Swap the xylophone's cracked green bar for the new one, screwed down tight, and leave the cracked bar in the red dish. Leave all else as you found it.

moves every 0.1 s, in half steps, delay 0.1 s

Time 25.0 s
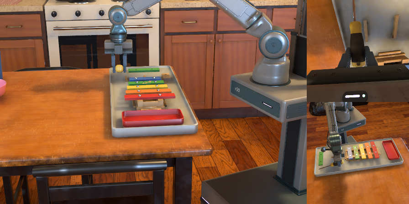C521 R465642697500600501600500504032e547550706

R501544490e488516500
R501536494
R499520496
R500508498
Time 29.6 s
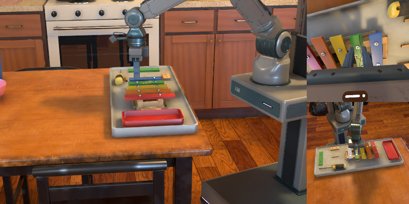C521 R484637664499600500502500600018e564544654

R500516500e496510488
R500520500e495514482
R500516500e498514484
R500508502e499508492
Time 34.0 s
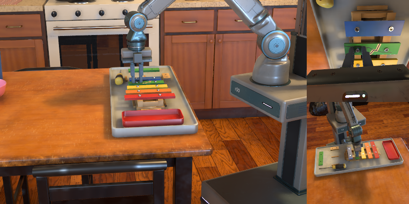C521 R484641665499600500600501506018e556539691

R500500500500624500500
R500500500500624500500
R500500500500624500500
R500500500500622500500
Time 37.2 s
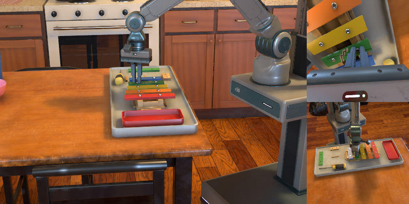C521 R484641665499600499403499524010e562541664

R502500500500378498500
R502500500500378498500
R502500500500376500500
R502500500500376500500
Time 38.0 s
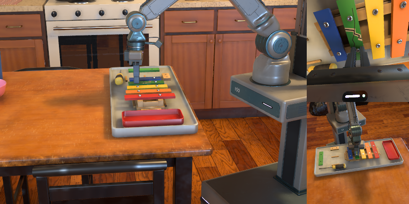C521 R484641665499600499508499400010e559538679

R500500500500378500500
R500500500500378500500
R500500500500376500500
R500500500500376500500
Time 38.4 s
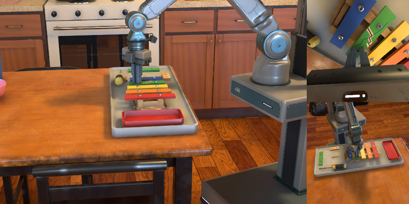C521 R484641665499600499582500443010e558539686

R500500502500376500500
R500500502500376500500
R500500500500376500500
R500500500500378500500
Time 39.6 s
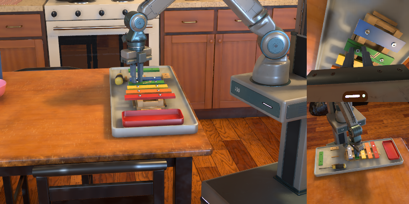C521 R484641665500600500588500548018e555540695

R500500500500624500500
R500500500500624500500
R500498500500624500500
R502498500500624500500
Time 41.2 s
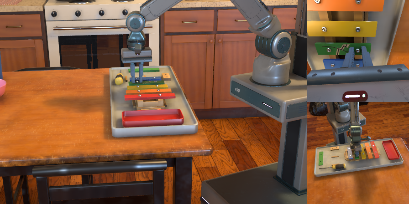C521 R484641664499600499400499492018e562541665

R500500502500624500500
R500500502500624500500
R500500500500622500500
R500502500500622500500
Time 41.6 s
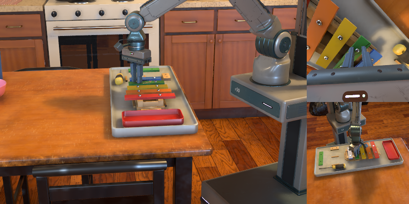C521 R484641665500600499431500573018e563543658

R500500500500616500500
R500500500500574500500
R500500500500528500500
hold
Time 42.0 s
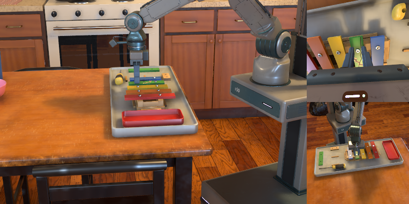C521 R484641664499600499500501600018e563547651

hold
R502500500500450500482
R502500500500402500500
R502498500500378500500
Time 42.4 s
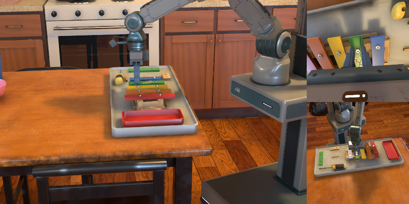C521 R484641664500600499489501599010e563546652

R502498500500376500500
R502498500500376500500
R502498500500376500500
R500498500500376500500
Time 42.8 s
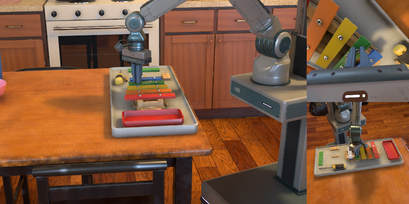C521 R484641665499600499423500564010e562542660

R500498500500376500500
R500498500500376500500
R502498500500376500500
R502498500500376500500
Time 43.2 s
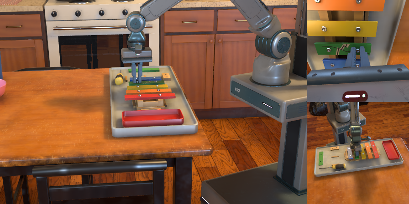C521 R484641665499600500402499480010e561540667

R502498500500376498500
R502498500500376498500
R502498500500376498500
R502498500500378500500
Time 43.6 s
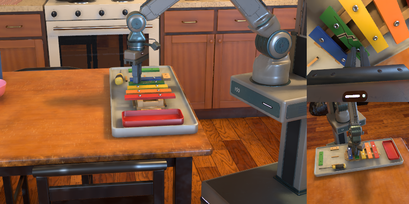C521 R484641665499600500464499407010e560539675

R502498500500378500500
R502498500500376500500
R502500500500376498500
R502500500500376498500
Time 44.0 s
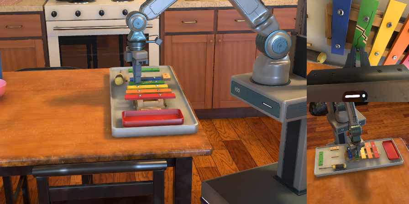C521 R484641665499600499550500413010e559538682

R502498500500376500500
R502498500500376500500
R502498500500378500500
R500500500500378500500
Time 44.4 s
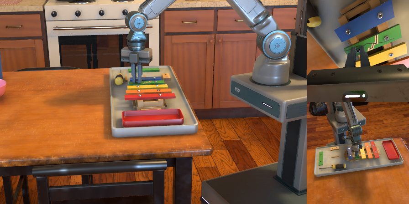C521 R484641665499600499599501484010e557539689

R502500500500376500500
R502498500500376500500
R502498500500384500500
R500498500500426500500
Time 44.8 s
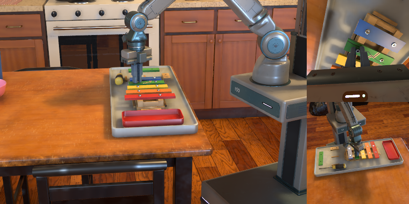C521 R484641665499600500581501558010e555540696

R500498500500480500510
R500498500500544500508
R502500500500594500500
R502500498500620500500
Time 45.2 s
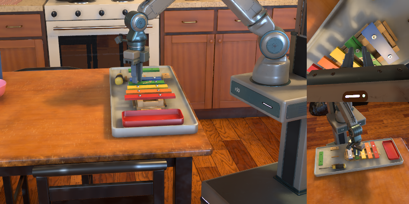C521 R484641665499600500553501585020e555541698

R500500500500624500500
R498500500500624500500
R500500500500624500500
R500500500500624500500
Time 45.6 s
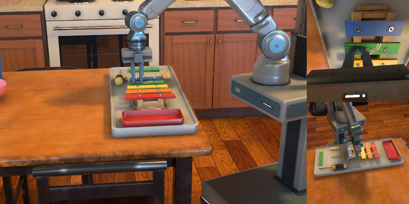C521 R484641665499600500600501506018e557539691

R500500502500624500500
R500500500500624500500
R500498500500622500500
R500500500500622500500
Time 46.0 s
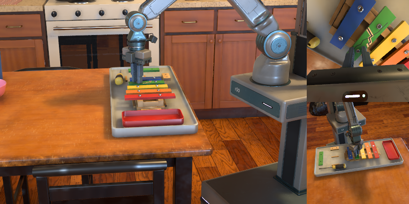C521 R484641665499600500567500426018e558538683

R500500500500624500500
R500500500500624500500
R500500500500624500500
R500500500500624500500
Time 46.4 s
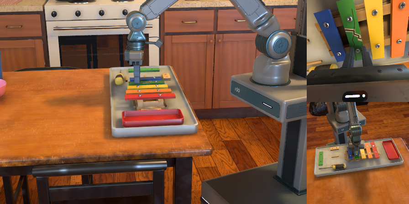C521 R484641665499600500485499401018e560538676

R500500500500624500500
R500500500500622500500
R500500500500622500500
R500500500500624500500
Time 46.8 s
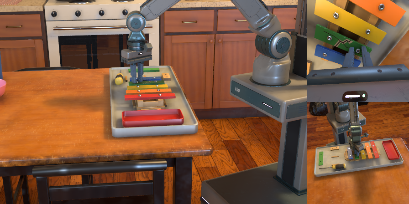C521 R484641665499600499414499450018e561540669

R500500500500624500500
R500500500500624500500
R500500500500624500500
R500500500500624500500
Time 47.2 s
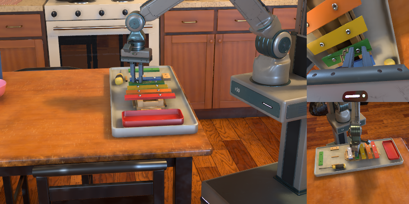C521 R484641664500600499407500536018e562542661

R500500502500622500500
R500500502500622500500
R500500500500616500500
R502500500502574500500
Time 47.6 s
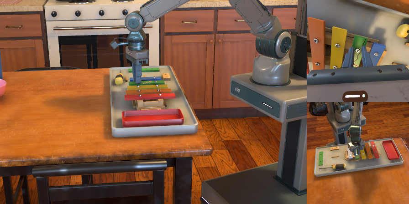C521 R484641665499600499469501595018e563545654

R500500500502528500500
hold
R500500500500500500500
R500500500
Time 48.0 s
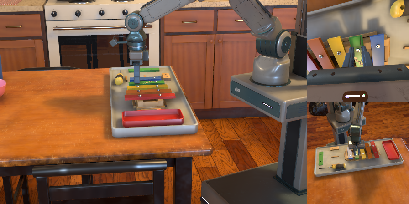C521 R484641664500600499502501600018e564547650

R500500500500492500482
R500500500500450500500
R500500500500406500500
R500500500500382500500
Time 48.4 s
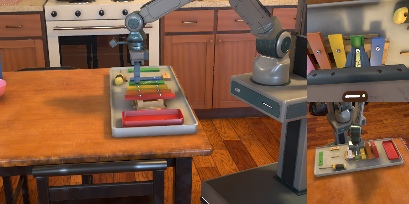C521 R484641664499600500479500598010e564546652

R500500500500376500500
R500500500500376500500
R500500500500376500500
R500500500500376498500
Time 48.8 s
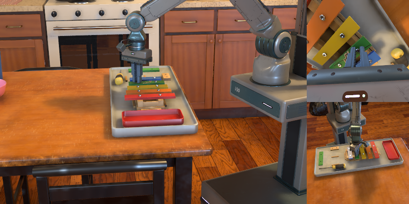C521 R484641665499600500417499555010e563542659

R502500500500376498500
R502500500500376498500
R502500500498376500500
R502500500500378500500
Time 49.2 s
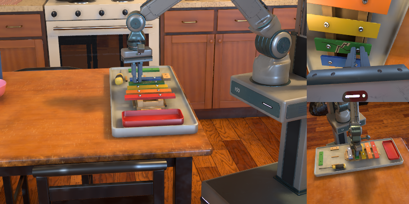C521 R484641665499600500409499459010e562540667

R502500500500378498500
R502500500500376498500
R502500500500376498500
R502500500500376500500
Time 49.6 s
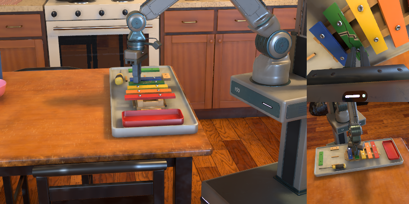C521 R484641665499600499475499403010e560539675

R502500500500376500500
R502500500500376500500
R502500500500378500500
R502500500502378500500
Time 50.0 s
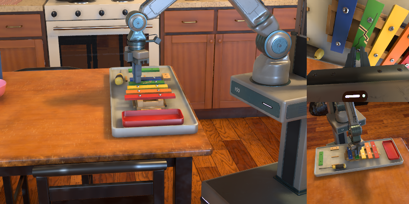C521 R484641665499600499559500419010e559538682

R502500500502376500500
R502500500500376500500
R502500500500376498500
R502500500500376498500
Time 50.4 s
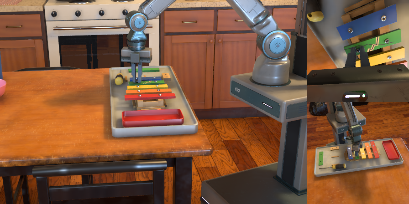C521 R484640665499600499600501495010e557539689

R502500500500376500500
R502500500500378500500
R500500500500378500500
R500500500500376500500
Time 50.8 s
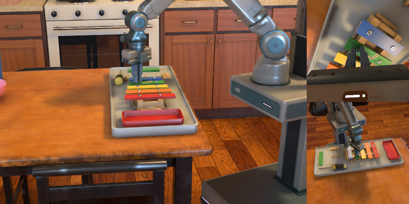C521 R484640665499600500567501574010e555540696

R500500500500376500500
R500500500500376500500
R500500500500384500500
R500498500500426500500
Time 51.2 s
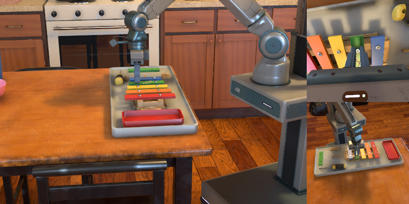C521 R484640665499600500495500600010e553543704

R500496500500472500500
R500492500
R500492500
R500494500
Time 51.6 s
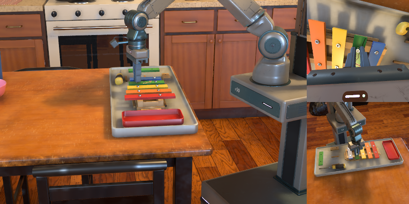C521 R484639665499600500463500593009e553544706

hold
hold
hold
R500480500
R503462504500508500500
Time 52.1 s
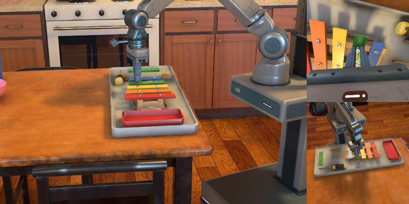C521 R484639665499600500463500593009e553544706

R513462522500544500500
R524480543500584498500
R532492552498606498500
R532498554500610500500
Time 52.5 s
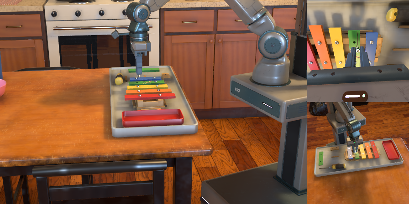C521 R487633669499600500492500600009e559538706

R532500554502612500500
R532500554500612500500
R532500554500612500500
R532500556500612500500
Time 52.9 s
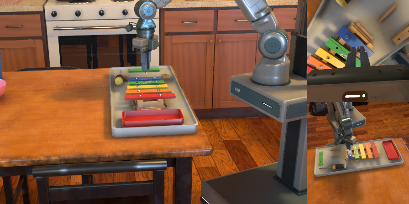C521 R494633680499600500567501575009e567532704

R532500554500612498500
R532500554500612498500
R532500554500612500500
R530500554500614500500
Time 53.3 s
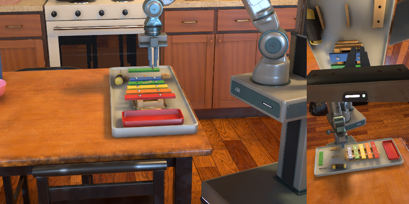C521 R500633692499600499600501503009e574527702

R530498554500614500500
R530500556500612498500
R532500556500612498500
R532502554500612498500
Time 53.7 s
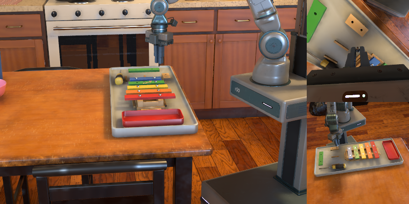C521 R507633703499600499570500429009e579524701

R529514548502610500500
R524526543502602500500
R516536526500574500500
R508536511500542500500e483508509
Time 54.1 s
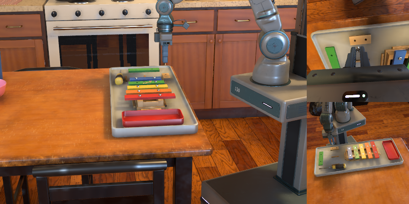C521 R512635712499600500508500400009e581523700

R502524502500518500500
hold
R500500500
hold
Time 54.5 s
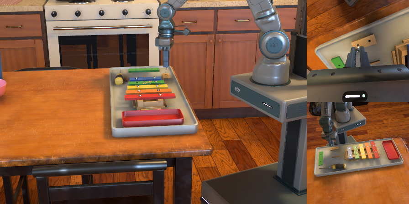C521 R514640715499600500480500402009e579524701

R498502500
R496516501
R494528501
R496528501
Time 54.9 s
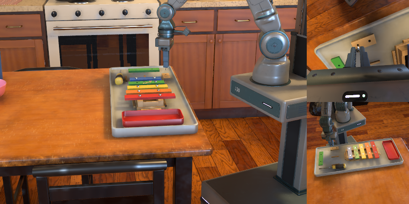C521 R513641715499600500480500402009e578525701

R500518500
R500514500
R500514500
R500512500
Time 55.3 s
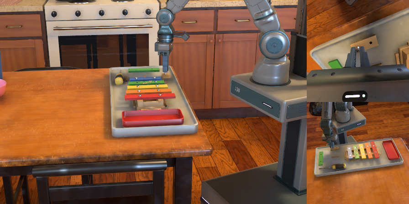C521 R513646715499600500480500402009e575527702

R500508500
hold
R500502500
hold
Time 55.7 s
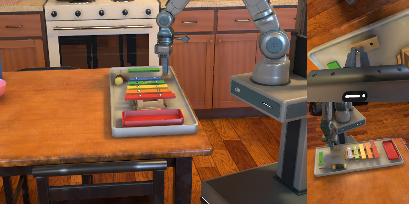C521 R513648715499600500480500402009e574527702

hold
R500500500500500500510
R500500500500500500509
hold
hold
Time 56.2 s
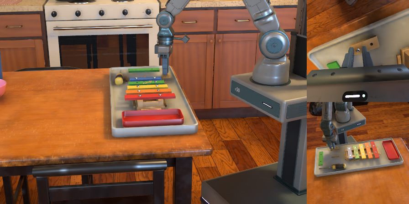C521 R513648715499600500480500402018e573527702

R500488500
R500468500
R499444496500508500500
R498424488500518500500
